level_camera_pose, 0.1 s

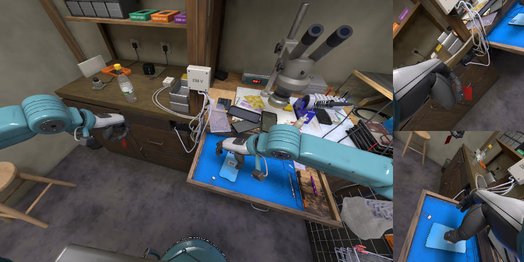R 121 449 249, 0 100 0, -71 0 70, 69, tips 15 5 124, 21 88 125, 4 89 125. L -279 394 312, -1 100 0, -42 0 -91, 0, tips 17 -40 106, 19 -51 109, 7 -45 63. Base. Camera 584, 0 75 66, 100 0 0
R530612312500600500429500570069t500500500i500500500m500500500 L430599328499600500458500409000t500500500i500500500m500500500 B500500500

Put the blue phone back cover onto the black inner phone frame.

R530612312500600500429500570068t500501500m500499500 Lt503485494i506520476 B502553477
